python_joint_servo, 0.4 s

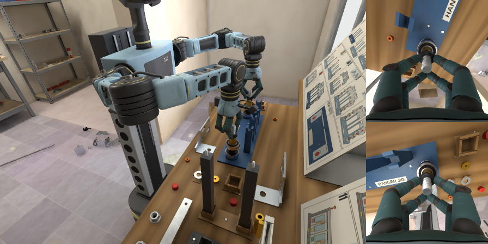R joints 105 36 -100 106 -79 86 -11, 440 -102 124, 0 0 -100, -18 -98 0, 22, tips 18 -19 131, 19 19 131, -19 7 127, -19 -6 127. L joints 94 55 -88 110 -86 94 -106, 450 212 124, 0 0 -100, -95 -32 0, 22, tips 18 19 131, 19 -19 131, -19 -7 127, -19 7 127. Torso joints 619. Base. Camera 584 -653 543, -43 72 -55, 89 45 -10
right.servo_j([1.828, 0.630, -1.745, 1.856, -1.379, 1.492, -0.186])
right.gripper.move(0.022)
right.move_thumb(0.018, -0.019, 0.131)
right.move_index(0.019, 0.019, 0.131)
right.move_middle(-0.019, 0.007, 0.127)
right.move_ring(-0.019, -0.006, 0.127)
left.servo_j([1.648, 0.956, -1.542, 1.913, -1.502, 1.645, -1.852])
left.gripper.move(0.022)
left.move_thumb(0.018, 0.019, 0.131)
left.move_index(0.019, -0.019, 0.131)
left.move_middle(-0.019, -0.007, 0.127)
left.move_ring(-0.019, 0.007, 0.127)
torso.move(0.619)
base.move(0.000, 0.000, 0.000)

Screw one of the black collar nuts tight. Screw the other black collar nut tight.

right.servo_j([1.867, 0.566, -1.794, 1.797, -1.343, 1.456, 0.704])
right.gripper.move(0.007)
right.move_thumb(0.019, -0.011, 0.129)
right.move_index(0.019, 0.008, 0.127)
right.move_middle(-0.019, 0.009, 0.127)
right.move_ring(-0.019, -0.007, 0.127)
left.servo_j([1.631, 0.912, -1.523, 1.838, -1.515, 1.655, -2.774])
left.gripper.move(0.007)
left.move_thumb(0.018, 0.011, 0.129)
left.move_index(0.019, -0.007, 0.127)
left.move_middle(-0.019, -0.008, 0.128)
left.move_ring(-0.019, 0.009, 0.128)
torso.move(0.618)
